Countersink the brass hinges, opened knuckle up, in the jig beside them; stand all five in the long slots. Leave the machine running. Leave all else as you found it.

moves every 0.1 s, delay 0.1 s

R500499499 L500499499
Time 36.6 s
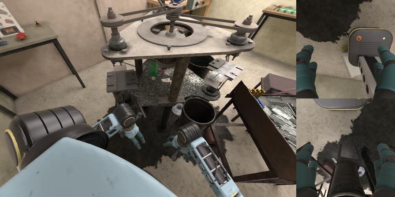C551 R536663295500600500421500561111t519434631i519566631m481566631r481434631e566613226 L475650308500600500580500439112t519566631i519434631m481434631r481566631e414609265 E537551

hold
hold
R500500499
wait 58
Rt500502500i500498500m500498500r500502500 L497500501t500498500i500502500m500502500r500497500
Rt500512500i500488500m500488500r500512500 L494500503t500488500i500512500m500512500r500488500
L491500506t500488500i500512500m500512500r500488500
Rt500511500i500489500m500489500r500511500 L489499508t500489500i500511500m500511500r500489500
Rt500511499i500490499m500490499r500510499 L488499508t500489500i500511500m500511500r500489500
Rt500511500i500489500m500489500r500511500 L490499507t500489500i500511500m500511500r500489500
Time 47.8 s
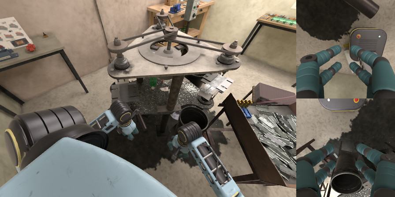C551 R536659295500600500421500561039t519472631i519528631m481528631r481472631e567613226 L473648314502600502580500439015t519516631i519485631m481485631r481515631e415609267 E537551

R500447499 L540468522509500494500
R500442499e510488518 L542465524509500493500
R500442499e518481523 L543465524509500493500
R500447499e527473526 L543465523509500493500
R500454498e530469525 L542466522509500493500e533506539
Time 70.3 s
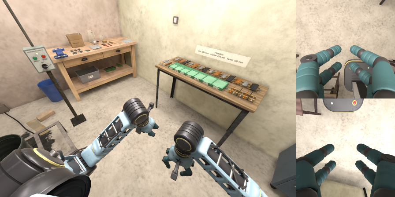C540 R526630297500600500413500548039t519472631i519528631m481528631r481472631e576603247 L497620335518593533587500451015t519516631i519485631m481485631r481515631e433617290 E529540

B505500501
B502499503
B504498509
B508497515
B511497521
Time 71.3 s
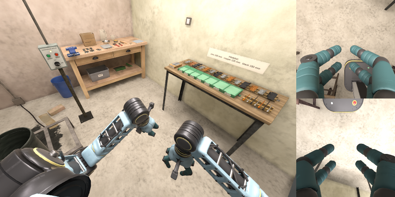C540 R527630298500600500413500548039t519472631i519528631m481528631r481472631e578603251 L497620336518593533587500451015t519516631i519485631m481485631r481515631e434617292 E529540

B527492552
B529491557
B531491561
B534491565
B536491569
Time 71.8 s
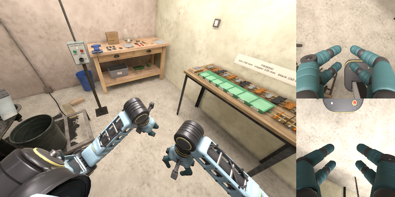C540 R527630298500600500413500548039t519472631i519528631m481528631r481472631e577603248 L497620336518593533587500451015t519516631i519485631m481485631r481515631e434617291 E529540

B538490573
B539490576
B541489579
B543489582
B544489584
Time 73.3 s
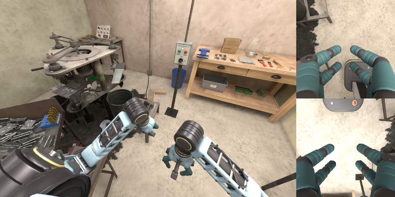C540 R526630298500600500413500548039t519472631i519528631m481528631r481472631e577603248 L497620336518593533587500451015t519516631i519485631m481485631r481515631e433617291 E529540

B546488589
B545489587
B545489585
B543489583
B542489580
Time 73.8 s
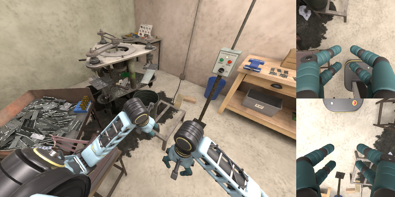C540 R526630298500600500413500548039t519472631i519528631m481528631r481472631e577603248 L497620336518593533587500451015t519516631i519485631m481485631r481515631e433617291 E529540

B540490577
B538490574
B536490570
B535490566
B533491562
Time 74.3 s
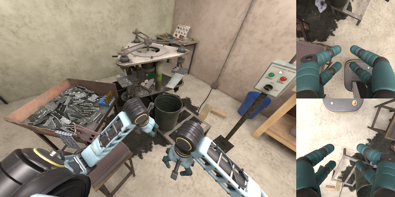C540 R526630298500600500413500548039t519472631i519528631m481528631r481472631e578603251 L497620335518593533587500451015t519516631i519485631m481485631r481515631e433617291 E529540

B530492559
B527492554
B525493549
B523493544
B520494539
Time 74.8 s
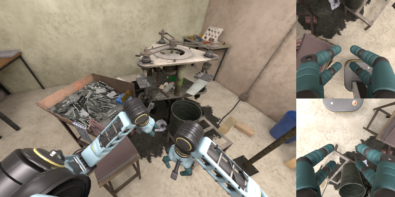C540 R526630298500600500413500548039t519472631i519528631m481528631r481472631e577603248 L497620335518593533587500451015t519516631i519485631m481485631r481515631e433617291 E529540

B517495533
B514496528
B512496522
B509497517
B506498511
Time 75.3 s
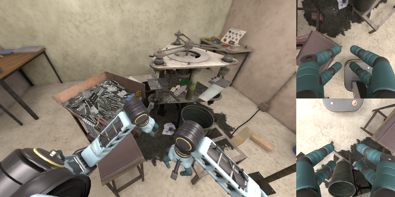C540 R526630298500600500413500548039t519472631i519528631m481528631r481472631e577603248 L497620335518593533587500451015t519516631i519485631m481485631r481515631e434617291 E529540

B503499506
hold
hold
hold
hold
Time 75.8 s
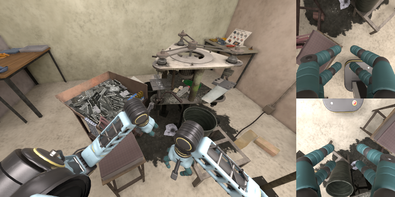C540 R526630298500600500413500548039t519472631i519528631m481528631r481472631e577603248 L497620335518593533587500451015t519516631i519485631m481485631r481515631e434617291 E529540

hold
hold
hold
hold
hold
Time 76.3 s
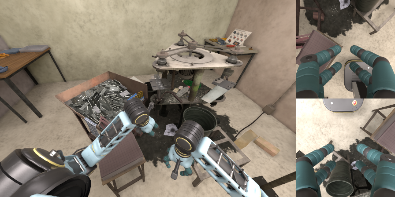C540 R527630298500600500413500548039t519472631i519528631m481528631r481472631e577603248 L497620335518593533587500451015t519516631i519485631m481485631r481515631e434617291 E529540

hold
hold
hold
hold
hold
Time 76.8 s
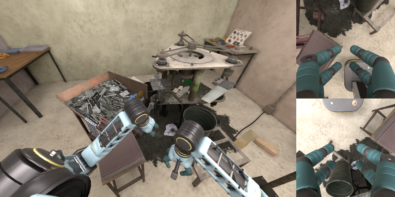C540 R527630298500600500413500548039t519472631i519528631m481528631r481472631e577603248 L497620335518593533587500451015t519516631i519485631m481485631r481515631e434617291 E529540

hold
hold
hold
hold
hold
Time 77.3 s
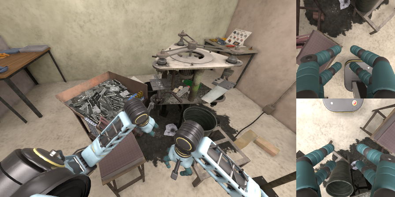C540 R527630298500600500413500548039t519472631i519528631m481528631r481472631e577603248 L497620335518593533587500451015t519516631i519485631m481485631r481515631e434617291 E529540

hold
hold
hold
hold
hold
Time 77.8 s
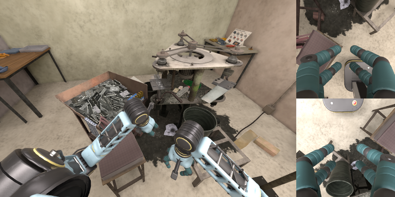C540 R527630298500600500413500548039t519472631i519528631m481528631r481472631e577603248 L497620335518593533587500451015t519516631i519485631m481485631r481515631e434617291 E529540

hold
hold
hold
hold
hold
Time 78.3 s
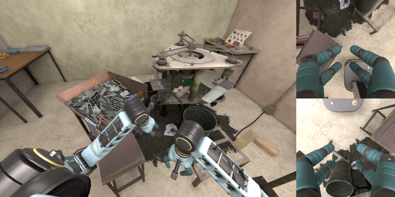C540 R527630298500600500413500548039t519472631i519528631m481528631r481472631e577603248 L497620335518593533587500451015t519516631i519485631m481485631r481515631e434617291 E529540

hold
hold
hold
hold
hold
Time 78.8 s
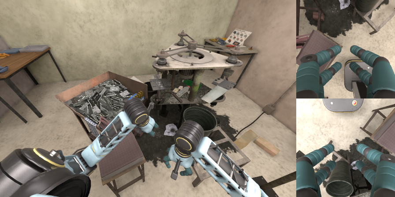C540 R527630298500600500413500548039t519472631i519528631m481528631r481472631e577603248 L497620335518593533587500451015t519516631i519485631m481485631r481515631e434617291 E529540

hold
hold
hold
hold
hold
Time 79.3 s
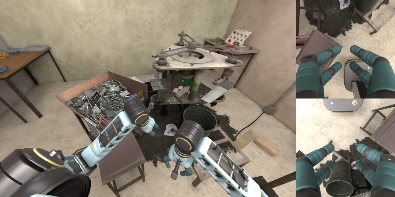C540 R527630298500600500413500548039t519472631i519528631m481528631r481472631e577603248 L497620335518593533587500451015t519516631i519485631m481485631r481515631e434617291 E529540

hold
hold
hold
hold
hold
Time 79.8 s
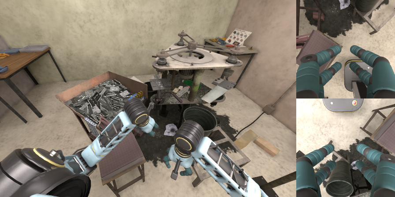C540 R527630298500600500413500548039t519472631i519528631m481528631r481472631e577603248 L497620335518593533587500451015t519516631i519485631m481485631r481515631e434617291 E529540

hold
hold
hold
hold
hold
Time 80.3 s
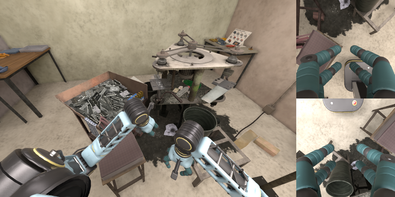C540 R527630298500600500413500548039t519472631i519528631m481528631r481472631e577603248 L497620335518593533587500451015t519516631i519485631m481485631r481515631e434617291 E529540

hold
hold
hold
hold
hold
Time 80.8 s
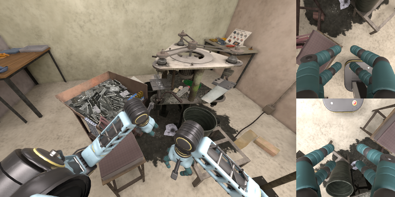C540 R527630298500600500413500548039t519472631i519528631m481528631r481472631e577603248 L497620335518593533587500451015t519516631i519485631m481485631r481515631e434617291 E529540

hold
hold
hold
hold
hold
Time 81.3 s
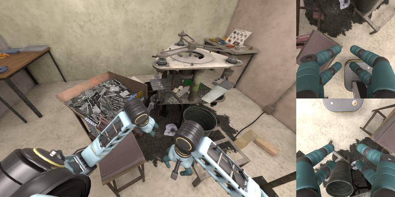C540 R527630298500600500413500548039t519472631i519528631m481528631r481472631e577603248 L497620335518593533587500451015t519516631i519485631m481485631r481515631e434617291 E529540

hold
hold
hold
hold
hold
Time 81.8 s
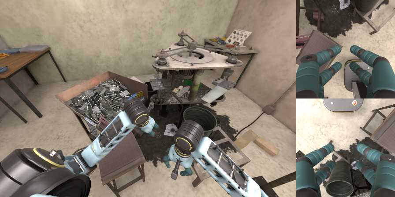C540 R527630298500600500413500548039t519472631i519528631m481528631r481472631e577603248 L497620335518593533587500451015t519516631i519485631m481485631r481515631e434617291 E529540

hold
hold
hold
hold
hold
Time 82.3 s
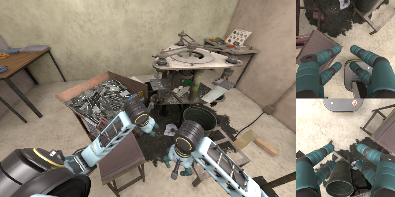C540 R527630298500600500413500548039t519472631i519528631m481528631r481472631e577603248 L497620335518593533587500451015t519516631i519485631m481485631r481515631e434617291 E529540

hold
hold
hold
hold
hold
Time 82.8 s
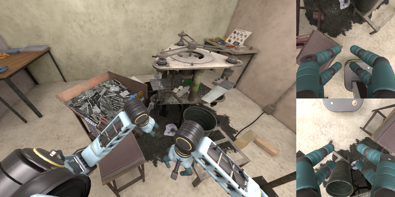C540 R527630298500600500413500548039t519472631i519528631m481528631r481472631e577603248 L497620335518593533587500451015t519516631i519485631m481485631r481515631e434617291 E529540

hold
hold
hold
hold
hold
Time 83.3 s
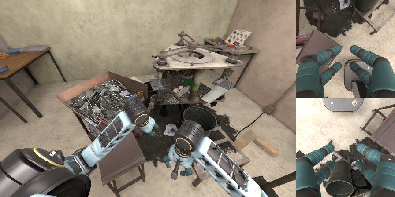C540 R527630298500600500413500548039t519472631i519528631m481528631r481472631e577603248 L497620335518593533587500451015t519516631i519485631m481485631r481515631e434617291 E529540

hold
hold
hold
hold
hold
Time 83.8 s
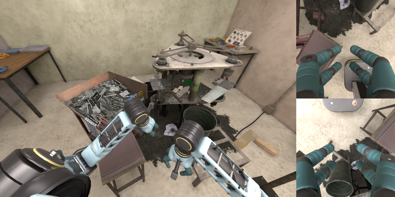C540 R527630298500600500413500548039t519472631i519528631m481528631r481472631e577603248 L497620335518593533587500451015t519516631i519485631m481485631r481515631e434617291 E529540

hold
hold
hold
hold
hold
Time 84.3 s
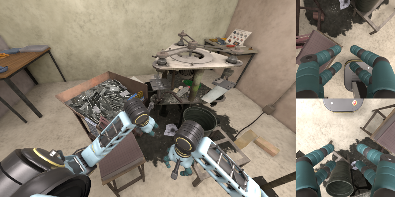C540 R527630298500600500413500548039t519472631i519528631m481528631r481472631e577603248 L497620335518593533587500451015t519516631i519485631m481485631r481515631e434617291 E529540

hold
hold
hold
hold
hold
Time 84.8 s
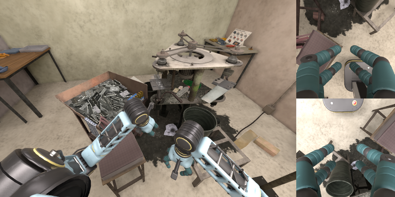C540 R527630298500600500413500548039t519472631i519528631m481528631r481472631e577603248 L497620335518593533587500451015t519516631i519485631m481485631r481515631e434617291 E529540

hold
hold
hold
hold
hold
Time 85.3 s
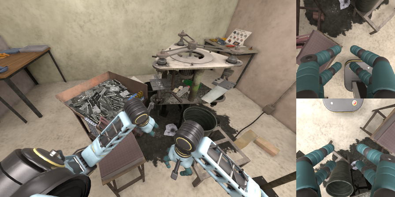C540 R527630298500600500413500548039t519472631i519528631m481528631r481472631e577603248 L497620335518593533587500451015t519516631i519485631m481485631r481515631e434617291 E529540

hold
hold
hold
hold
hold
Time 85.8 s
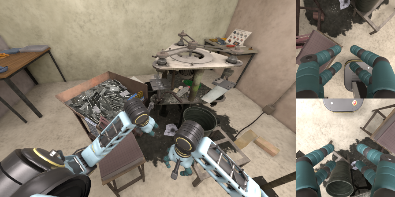C540 R527630298500600500413500548039t519472631i519528631m481528631r481472631e577603248 L497620335518593533587500451015t519516631i519485631m481485631r481515631e434617291 E529540

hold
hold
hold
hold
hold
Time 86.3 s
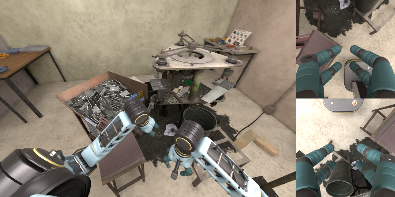C540 R527630298500600500413500548039t519472631i519528631m481528631r481472631e577603248 L497620335518593533587500451015t519516631i519485631m481485631r481515631e434617291 E529540

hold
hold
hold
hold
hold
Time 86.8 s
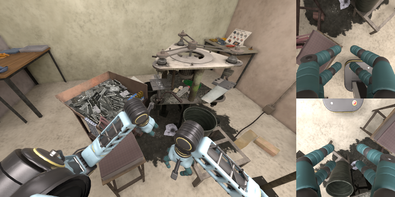C540 R527630298500600500413500548039t519472631i519528631m481528631r481472631e577603248 L497620335518593533587500451015t519516631i519485631m481485631r481515631e434617291 E529540

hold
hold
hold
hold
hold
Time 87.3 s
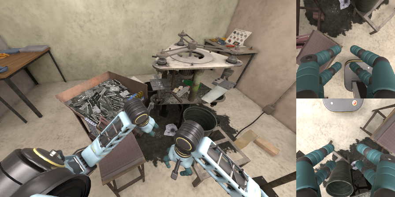C540 R527630298500600500413500548039t519472631i519528631m481528631r481472631e577603248 L497620335518593533587500451015t519516631i519485631m481485631r481515631e434617291 E529540

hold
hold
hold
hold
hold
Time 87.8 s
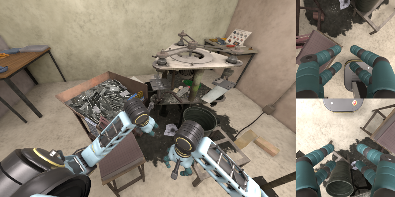C540 R527630298500600500413500548039t519472631i519528631m481528631r481472631e577603248 L497620335518593533587500451015t519516631i519485631m481485631r481515631e434617291 E529540

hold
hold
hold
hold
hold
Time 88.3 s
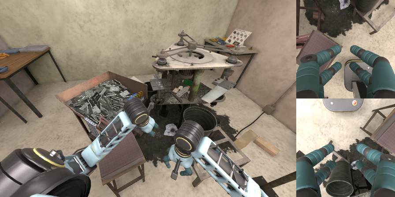C540 R527630298500600500413500548039t519472631i519528631m481528631r481472631e577603248 L497620335518593533587500451015t519516631i519485631m481485631r481515631e434617291 E529540

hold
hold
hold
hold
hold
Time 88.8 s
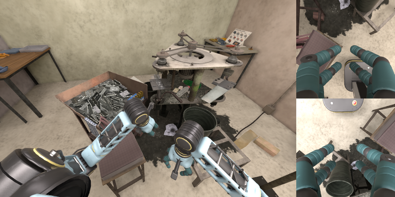C540 R527630298500600500413500548039t519472631i519528631m481528631r481472631e577603248 L497620335518593533587500451015t519516631i519485631m481485631r481515631e434617291 E529540

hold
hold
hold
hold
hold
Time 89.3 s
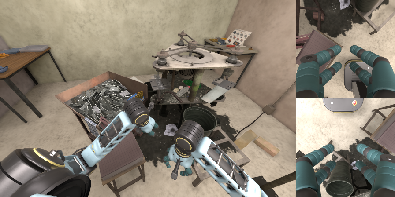C540 R527630298500600500413500548039t519472631i519528631m481528631r481472631e577603248 L497620335518593533587500451015t519516631i519485631m481485631r481515631e434617291 E529540

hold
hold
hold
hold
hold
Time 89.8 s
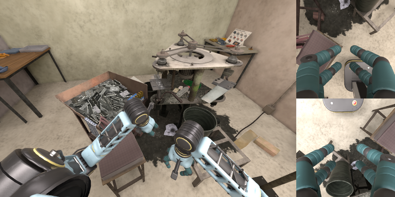C540 R527630298500600500413500548039t519472631i519528631m481528631r481472631e577603248 L497620335518593533587500451015t519516631i519485631m481485631r481515631e434617291 E529540

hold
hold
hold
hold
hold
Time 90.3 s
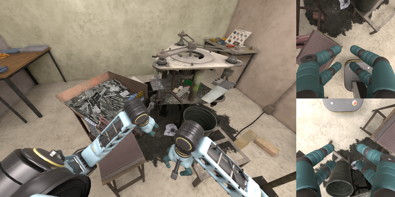C540 R527630298500600500413500548039t519472631i519528631m481528631r481472631e577603248 L497620335518593533587500451015t519516631i519485631m481485631r481515631e434617291 E529540

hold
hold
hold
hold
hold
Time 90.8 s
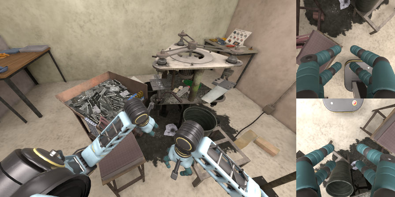C540 R527630298500600500413500548039t519472631i519528631m481528631r481472631e577603248 L497620335518593533587500451015t519516631i519485631m481485631r481515631e434617291 E529540

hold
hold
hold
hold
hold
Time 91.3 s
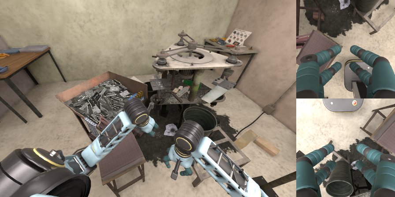C540 R527630298500600500413500548039t519472631i519528631m481528631r481472631e577603248 L497620335518593533587500451015t519516631i519485631m481485631r481515631e434617291 E529540

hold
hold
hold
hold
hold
